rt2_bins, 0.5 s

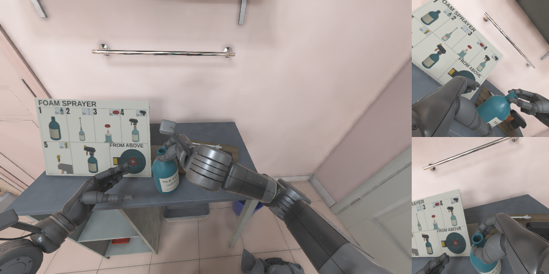R 491 67 173, 28 74 -61, 93 -36 0, 22, tips 17 28 124, 24 65 125, 5 66 126, -10 43 55, -22 42 51. L 437 174 127, 36 -92 -17, -93 -36 0, 96, tips 15 12 123, 21 -106 124, 4 -106 125, -13 -107 122, -28 -104 102. Base. Head -9 29. Camera 171 -12 487, 77 -13 -62, -15 -99 3

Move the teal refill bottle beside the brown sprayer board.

0 128 128 128 128 128 128 137 127 117 128 128 138 128 128 137 128 128 127 130 128 128 130 128 128 128 128 128 128 0 128 128 128 128 128 128 128 128 128 128 128 128 128 128 128 128 128 128 128 128
